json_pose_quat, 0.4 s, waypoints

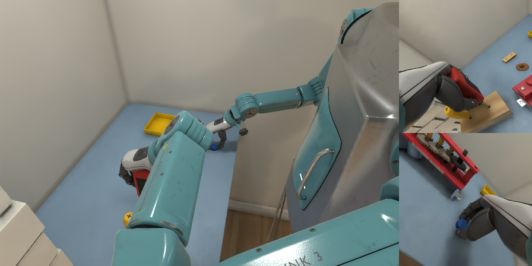R 401 -267 15, 0 0 -100, 100 8 0, 22, tips 15 27 125, 24 64 126, 7 65 126. L 481 111 209, 7 -6 -100, -99 -8 -6, 36, tips 15 -17 124, 24 -68 125, 7 -68 125. Base. Camera 254 418 657, 22 -74 -63, -96 -29 0
{"right": {"position": [0.401, -0.267, 0.015], "rotation": [0.001, -0.677, -0.736, 0.000], "gripper": 0.022, "thumb": [0.015, 0.027, 0.125], "index": [0.024, 0.064, 0.126], "middle": [0.007, 0.065, 0.126]}, "left": {"position": [0.481, 0.111, 0.209], "rotation": [0.000, 0.733, -0.678, 0.046], "gripper": 0.036, "thumb": [0.015, -0.017, 0.124], "index": [0.024, -0.068, 0.125], "middle": [0.007, -0.068, 0.125]}, "base": [0.000, 0.000, 0.000]}

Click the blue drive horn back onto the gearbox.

{"right": {"position": [0.400, -0.267, 0.015], "rotation": [0.002, -0.677, -0.736, 0.000], "gripper": 0.006, "thumb": [0.016, 0.039, 0.121], "index": [0.023, 0.058, 0.124], "middle": [0.006, 0.059, 0.123]}, "left": {"position": [0.481, 0.111, 0.165], "rotation": [0.001, 0.733, -0.678, 0.046], "gripper": 0.021, "thumb": [0.020, -0.050, 0.115], "index": [0.021, -0.049, 0.119], "middle": [0.006, -0.048, 0.116]}}
